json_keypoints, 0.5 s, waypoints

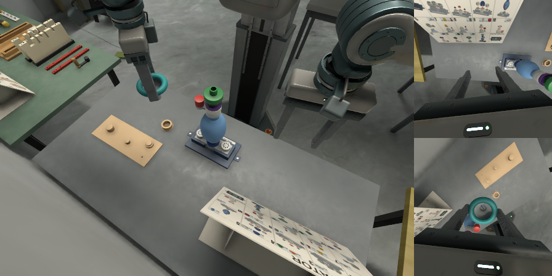R 513 -85 336, 0 0 -100, -70 -71 0, 83. L 458 301 314, 0 0 -100, 23 -97 0, 75. Base. Camera 767 260 713, -43 -29 -86, -53 85 -2
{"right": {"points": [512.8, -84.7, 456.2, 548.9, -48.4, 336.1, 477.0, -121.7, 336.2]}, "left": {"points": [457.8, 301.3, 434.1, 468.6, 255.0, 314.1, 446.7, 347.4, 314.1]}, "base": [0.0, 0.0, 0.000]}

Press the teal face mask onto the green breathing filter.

{"right": {"points": [451.9, 24.2, 516.1, 483.8, 57.6, 396.0, 418.9, -8.7, 396.2]}, "left": {"points": [457.5, 301.8, 431.4, 468.8, 255.9, 311.3, 446.6, 348.3, 311.5]}}
